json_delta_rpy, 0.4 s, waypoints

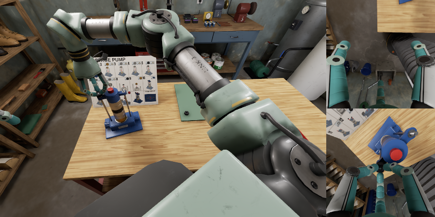R 602 -62 270, 0 0 -100, -100 9 0, 15, tips 0 -14 145, 13 8 145, -15 8 145. L 438 216 395, 0 0 -100, 0 -100 0, 142, tips 0 82 147, 71 -41 147, -71 -41 147. Base. Head -35 48. Camera 91 -44 640, 55 -38 -74, -57 -82 0

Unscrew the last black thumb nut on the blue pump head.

{"right": {"position": {"x": 0.2, "y": 0.8, "z": -2.1}, "rotation": {"roll": 0.2, "pitch": 0.3, "yaw": 62.8}, "grip": 0.00, "thumb": {"thumb_x": 0.0, "thumb_y": 13.0, "thumb_z": -6.9}, "index": {"index_x": -17.0, "index_y": -9.9, "index_z": -10.0}, "middle": {"middle_x": 19.0, "middle_y": -10.1, "middle_z": -10.9}}, "left": {"position": {"x": 0.2, "y": 0.4, "z": -0.1}, "rotation": {"roll": 0.0, "pitch": 0.1, "yaw": 0.0}}}
